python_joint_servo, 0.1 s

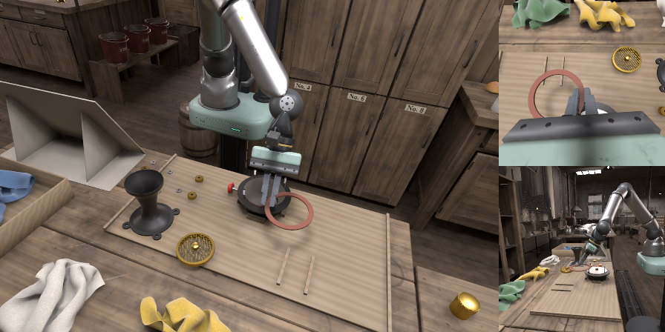R joints -16 36 35 107 -77 38 -84, 525 357 118, 54 8 -84, 13 -99 0, 10. Torso joints 539. Camera 1011 462 610, -74 -24 -62, -36 93 6
arm.servo_j([-0.279, 0.623, 0.614, 1.863, -1.342, 0.661, -1.471])
arm.gripper.move(0.010)
torso.move(0.539)

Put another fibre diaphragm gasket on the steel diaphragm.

arm.servo_j([-0.225, 0.491, 0.625, 2.050, -1.361, 0.594, -1.402])
arm.gripper.move(0.000)
